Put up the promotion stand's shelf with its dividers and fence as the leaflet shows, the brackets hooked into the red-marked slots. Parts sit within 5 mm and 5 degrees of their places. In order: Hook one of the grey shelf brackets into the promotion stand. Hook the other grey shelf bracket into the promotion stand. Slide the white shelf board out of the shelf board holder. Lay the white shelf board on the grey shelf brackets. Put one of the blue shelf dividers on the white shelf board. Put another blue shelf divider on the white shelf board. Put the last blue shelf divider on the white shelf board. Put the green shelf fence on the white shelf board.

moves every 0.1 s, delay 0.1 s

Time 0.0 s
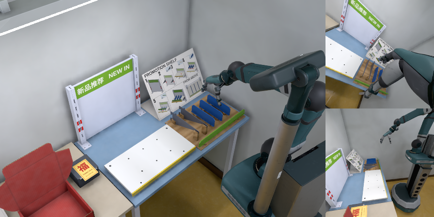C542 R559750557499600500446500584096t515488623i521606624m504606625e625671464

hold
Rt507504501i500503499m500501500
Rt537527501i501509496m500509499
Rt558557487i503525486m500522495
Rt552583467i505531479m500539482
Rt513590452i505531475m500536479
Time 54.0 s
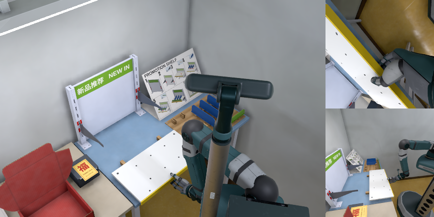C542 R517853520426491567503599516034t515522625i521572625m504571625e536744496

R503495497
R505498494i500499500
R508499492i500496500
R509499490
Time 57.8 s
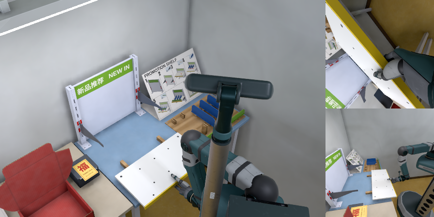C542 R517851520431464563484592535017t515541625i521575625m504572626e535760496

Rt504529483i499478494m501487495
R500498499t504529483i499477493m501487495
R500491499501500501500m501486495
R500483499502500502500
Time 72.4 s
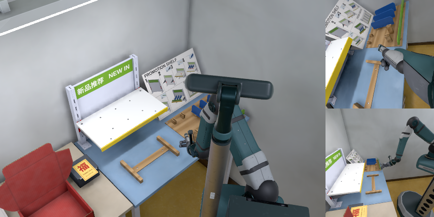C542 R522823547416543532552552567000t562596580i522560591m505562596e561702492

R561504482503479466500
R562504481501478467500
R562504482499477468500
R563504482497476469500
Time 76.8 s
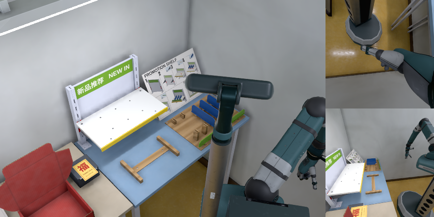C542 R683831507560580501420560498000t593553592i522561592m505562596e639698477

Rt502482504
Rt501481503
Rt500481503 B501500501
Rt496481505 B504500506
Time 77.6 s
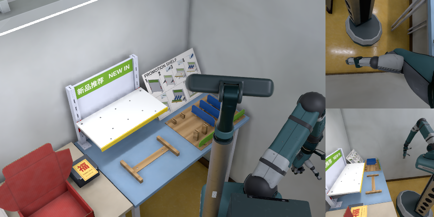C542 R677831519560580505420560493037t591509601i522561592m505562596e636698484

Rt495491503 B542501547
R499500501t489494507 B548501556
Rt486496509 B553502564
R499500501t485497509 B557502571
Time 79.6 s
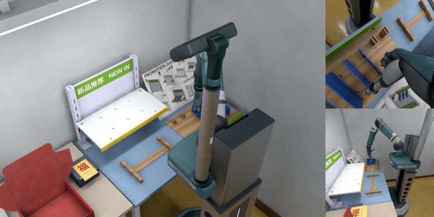C542 R562831632539580546449560439052t515494625i522561592m505562596e556698580

hold
hold
hold
Rt500509500
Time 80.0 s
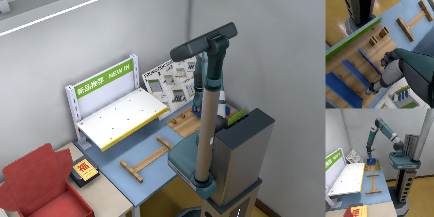C542 R561831632538580546449560438052t515494625i522561592m505562596e556698580

Rt499517501
Rt498529502
Rt499531502
Rt500525500
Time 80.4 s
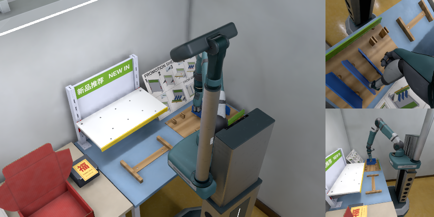C542 R561831632538580546449560438032t513514627i522561592m505562596e556698580

Rt501516499
R501500500t501507499
Rt500501500
Rt500500501
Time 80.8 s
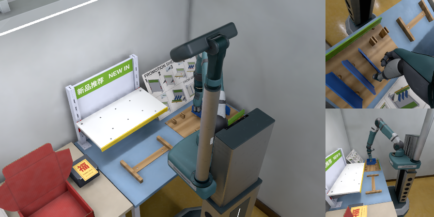C542 R562831632538580546449560438012t514534626i522561592m505562596e556698580

Rt500501500
Rt501504499
Rt501503499
R500501500t501505498
R501507501t501506498
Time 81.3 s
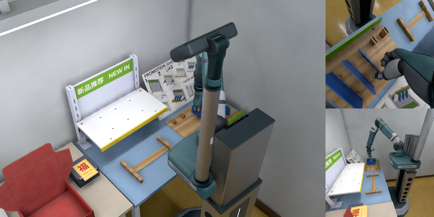C542 R562831632538580546449560438009t515537626i522561592m505562596e556698580

R502514501500501500500t501506498
R504524502t501505497
R505530502500501500500
R504530502
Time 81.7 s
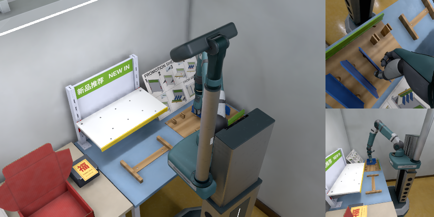C542 R563838633539580546448560439003t516544623i522561592m505562596e556702583

R502526501t500501500
R501519501
R502512502
hold
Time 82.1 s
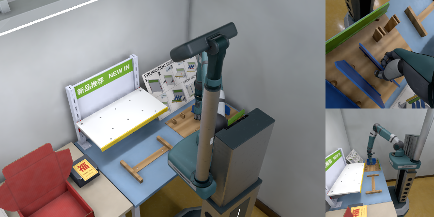C542 R564848634539580546448560439001t516545623i522561592m505562596e556710589

hold
R500500500
hold
hold
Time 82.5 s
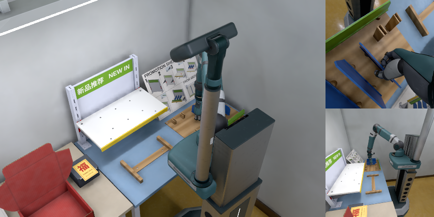C542 R564849634539580546448560439001t516545623i522561592m505562596e557711589

hold
Rt503515492
hold
Rt503514492
Rt503510494
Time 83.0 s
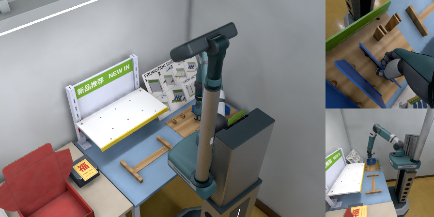C542 R564849634539580546448560439000t518556617i522561591m505562596e557711589

Rt501509494
Rt502510494
hold
Rt502510493
hold
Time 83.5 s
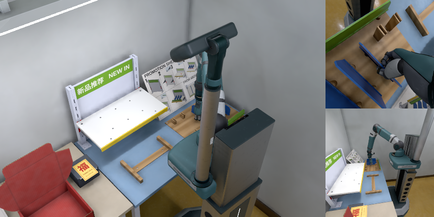C542 R564849634539580546448560439000t518558616i522562591m505563596e557711589

hold
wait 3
R500499500
hold
hold
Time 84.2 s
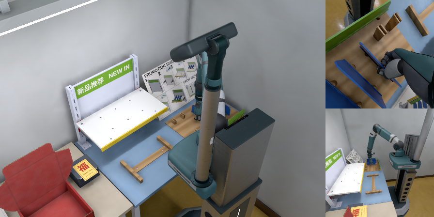C542 R564849634539580546448560439000t519558615i522562591m505563595e557711589

R499499499
R499498499
hold
R500497500
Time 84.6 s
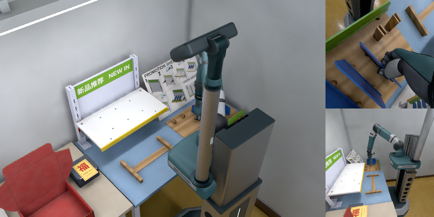C542 R564848634539580546448560439000t519558615i522562591m505563595e557711589

R500495500
R500491499
R500484499
R500478500
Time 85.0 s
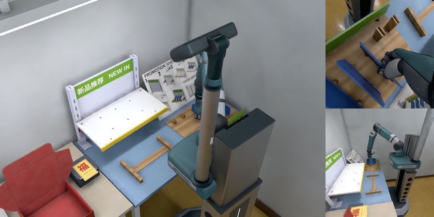C542 R564846634539580546448560439000t519559615i522562591m505563595e557709588

R500479500
R500483500
R500490500
R500495500
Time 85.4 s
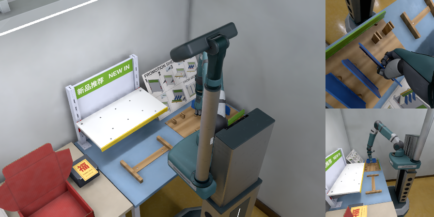C542 R564838634539580546448560439000t519559615i522562591m505564595e557703584

hold
hold
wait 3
R494493497
R487486494500501500500
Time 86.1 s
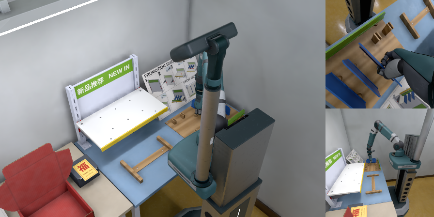C542 R564837634539580546448560439000t519559615i522562591m505564595e557703584

R478477489
R470469485500501500500
R462461481
R457456479500501500500
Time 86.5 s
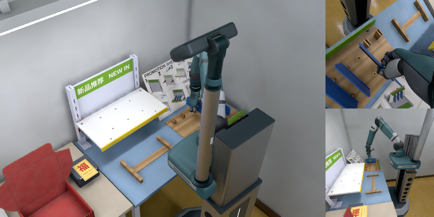C542 R554826629540580545447560440000t519559615i522562591m505564595e552695577

R455454478
R454455478499502500500
R451460478
R446466478
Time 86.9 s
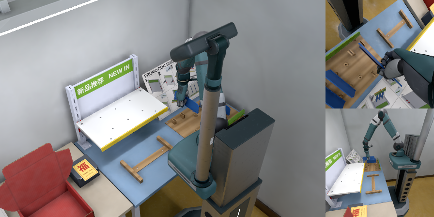C542 R535808619540580545446560441000t519559615i522562591m505564595e545683562

R442475477
R439483477
R437492478
R435498479500501500500
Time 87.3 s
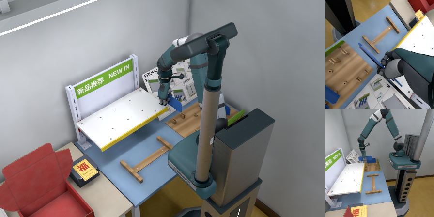C542 R508798608541580544446560441000t519559615i522562591m505564595e536680550

R434501480
R434501480500500500500
R435502479
R435502479
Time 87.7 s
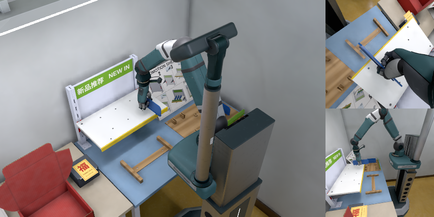C542 R481798599541580544446560441000t519559615i522562591m505564595e523684549

R434502480
R434502480
R434502479
R436502479
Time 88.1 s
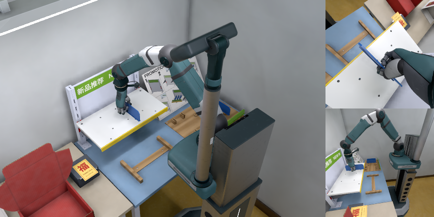C542 R457799592541580544446560441000t519559615i522562591m505564595e512690548

R442504482
R451506485t501507495
R467509490
R483511495
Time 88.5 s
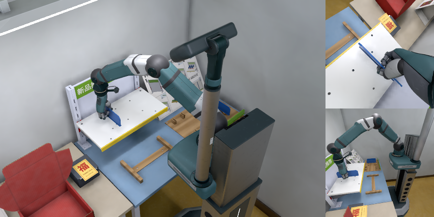C542 R435800584542580544446560441000t518559615i522562591m505564595e499701546

R493508498
R497504500t501508494
Rt501509494
R500501500
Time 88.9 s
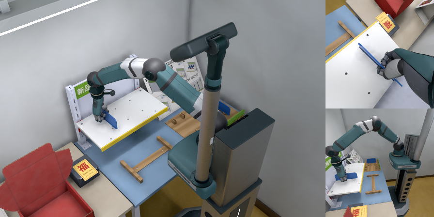C542 R432803583541580544446560441000t518559615i522562591m505564595e496705546

R500500500
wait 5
R501500500
hold
hold
hold
R501502500500501500500
R501506500500502500500
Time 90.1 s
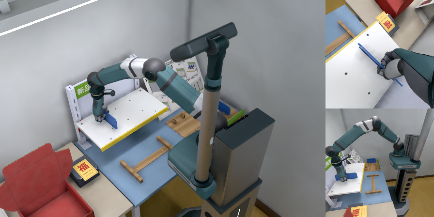C542 R432803583541580544446560441000t518559615i522562591m505564595e496705546

R500508500
R500508500
R500508500
R501507500
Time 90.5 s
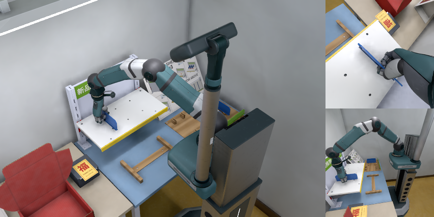C542 R432806583542580543445560442000t518559615i522562591m505564595e495706546

R500505500
hold
hold
hold
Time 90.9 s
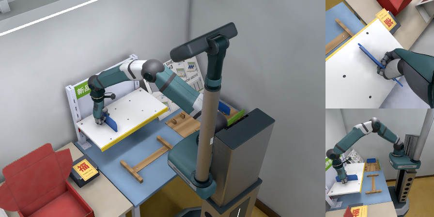C542 R432808583542580544445560442000t518559615i522562591m505563595e494707546

hold
Rt508477510i500499500m500499500
Rt506465512
Rt506462511
Rt503482505i500501500m500501500
Rt497507499
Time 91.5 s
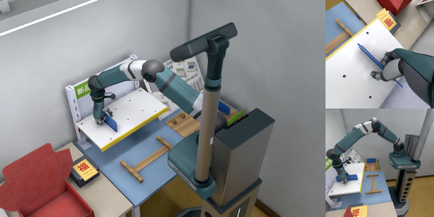C542 R432808583542580543445560442016t524530626i522561591m505563595e494707546

Rt494518497
Rt494517496
hold
Rt499505499
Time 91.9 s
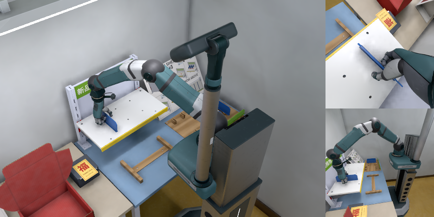C542 R432808583542580543445560442009t520539624i522562591m505564595e494707546

hold
Rt499502499
Rt499501499
R500499500
R499491499
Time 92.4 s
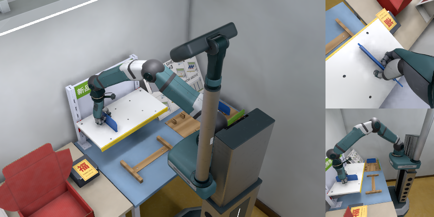C542 R432808583542580543445560442003t518544623i522562591m505564595e494707546

R499480498
R504466500t499501500
R513459504
R535470512
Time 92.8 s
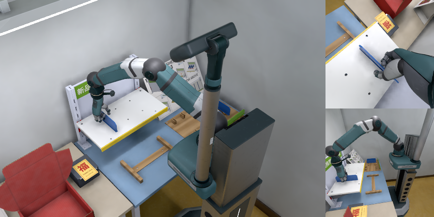C542 R433801583542580544445560442003t518544622i522562591m505564595e497704545

R556488519500499500500
R567499522
R568501523500499499500
R567501522500499499500
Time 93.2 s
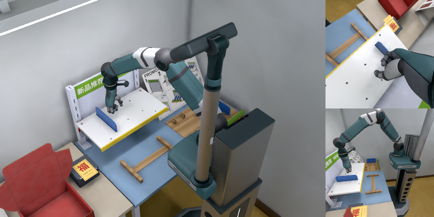C542 R456793591541580544445560442002t517545622i522562591m505564595e514688546

R568501523500498499500
R568501523
R568501523500499500500
R568502523500499500500
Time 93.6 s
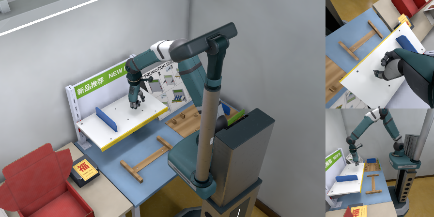C542 R480794599540580545447560440002t517545622i522562591m505564595e525683547

R568504523
R566508525499499500500
R565513526
R563519528
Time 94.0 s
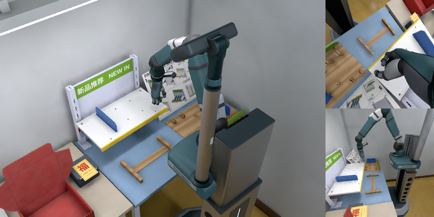C542 R511796611539580546448560440002t517545622i522562591m505564595e539679551

R561524529500500500500
R558529530
R557532531
R556533531
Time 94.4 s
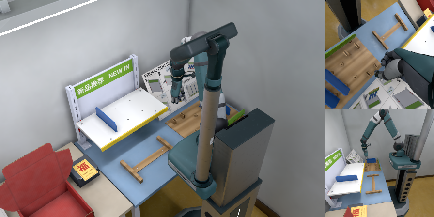C542 R533804621539580545448560439002t517545622i522562591m505564595e544682559

R556533531
R556533531
R556533531
R551531528
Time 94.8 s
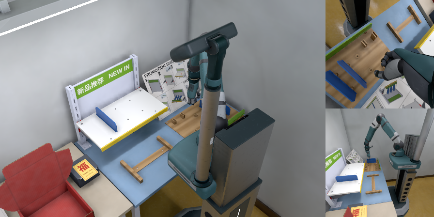C542 R556818634539580545448560439002t517545622i522562591m505564595e553691573

R544527524
R531519517
R520512511
R510507506
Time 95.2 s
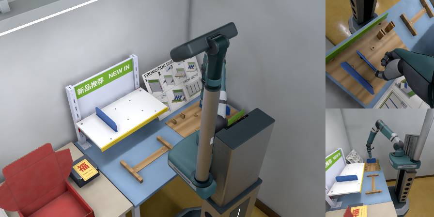C542 R575829644539580545448560439002t517545622i522562591m505564595e563703584

R505503503
hold
hold
R500501500
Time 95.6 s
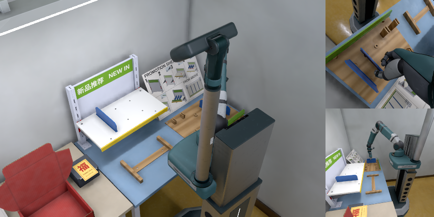C542 R577830645539580546448560439002t517545622i522562591m505564595e564704584

hold
hold
hold
R500507500
R500516500
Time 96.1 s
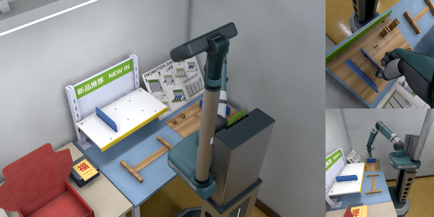C542 R577831645539580546448560439002t517545622i522562591m505564595e564704585

R500526501500499500500
R500531501
R500531500
R500526500501500500500
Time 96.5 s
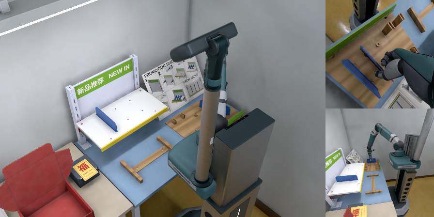C542 R577840646539580546448560439002t517545622i522562591m505564595e564710589

R501519501
R501512502
R501506501
hold
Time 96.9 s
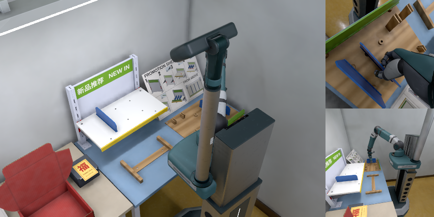C542 R577849646539580546448560439002t517545622i522562591m505564595e565716592

hold
hold
Rt503516492
hold
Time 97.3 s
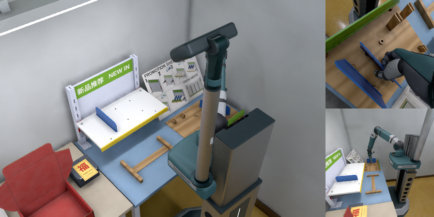C542 R577849646539580546448561439002t517546622i522562591m505564595e565717592

Rt503514492
Rt502509494
Rt501506495
hold
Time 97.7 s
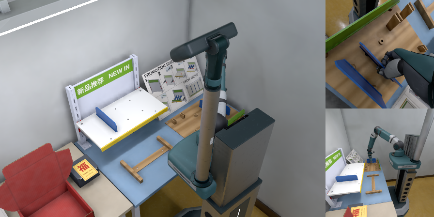C542 R577849646539580546448561439000t519559615i522563590m505564595e565717592

Rt501506496
Rt501507495
hold
hold
R500499500
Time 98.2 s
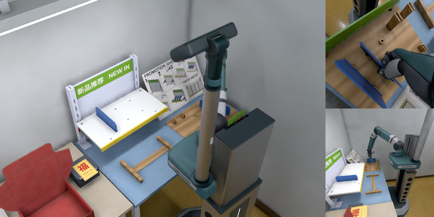C542 R577849646539580546448561440000t519559615i522563590m505564594e565717592

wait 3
R500499500
hold
hold
R500499500
R499498500
R499496499
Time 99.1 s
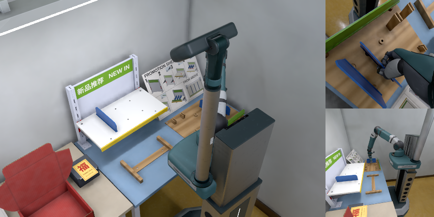C542 R577849646539580546448561439000t519559614i522563590m505564594e565717592

R500495499
R500492500
R500485500
R500478500
